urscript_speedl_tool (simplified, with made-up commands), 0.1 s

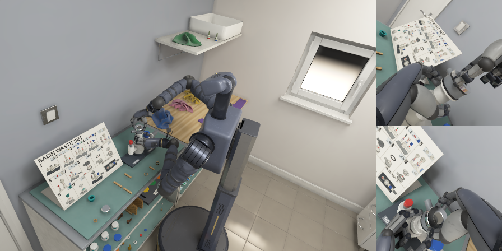R -183 886 1188, -1 100 0, -98 -1 19, 48, tips 18 15 125, 23 78 126, 6 79 126, -10 42 56, -22 42 51. L -171 944 1180, -73 9 68, 68 0 74, 52, tips 15 -13 124, 24 -80 125, 6 -80 125, -10 -41 65, -22 -40 58. Base. Camera 1131, 8 57 82, 99 -14 0

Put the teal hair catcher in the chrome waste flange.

right: speedl(in_tool([0.000, 0.000, 0.000, 0.00, 0.00, 0.00]), a=5)
right: rq_move(166)
right: set_thumb([-0.014, -0.012, 0.000])
right: set_index([0.008, 0.010, 0.001])
right: set_middle([0.000, 0.000, 0.000])
right: set_ring([0.000, 0.000, 0.000])
right: set_little([0.000, 0.000, 0.000])
left: speedl(in_tool([0.000, 0.000, -0.149, 0.00, 0.00, 0.00]), a=5)
left: rq_move(115)
left: set_thumb([0.000, 0.000, 0.000])
left: set_index([0.000, 0.000, 0.000])
left: set_middle([0.000, 0.000, 0.000])
left: set_ring([0.000, 0.000, 0.000])
left: set_little([0.000, 0.000, 0.000])
set_base([0.000, 0.000, 0.00])
